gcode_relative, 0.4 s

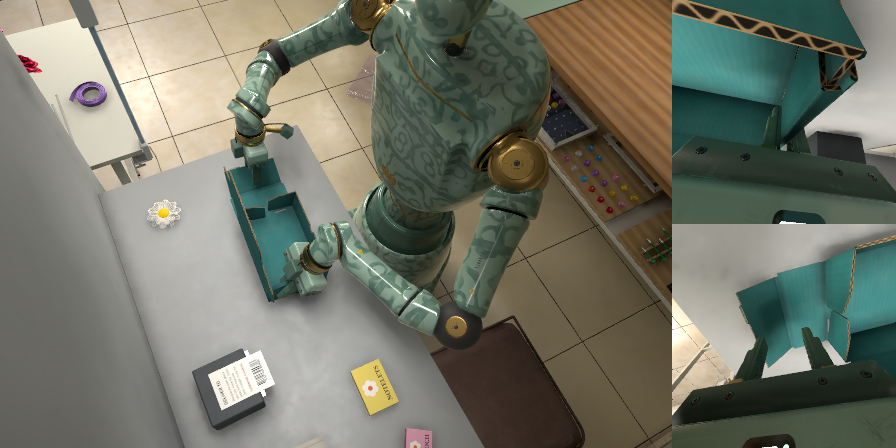R 446 -176 76, 8 8 -99, 14 99 9, 49. L 525 124 39, 58 -7 -81, 15 99 1, 9. Base. Camera 688 478 1117, -30 -36 -88, -85 51 8

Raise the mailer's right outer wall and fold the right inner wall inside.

T1 G91 G1 X12.8 Y-81.4 Z-10.9 A-7.3 B-23.1 C-0.4 S48.9
T2 G91 G1 X0.0 Y0.0 Z0.0 A0.0 B0.0 C0.0 S4.2
M100 (base) 0.1 0.3 0.0
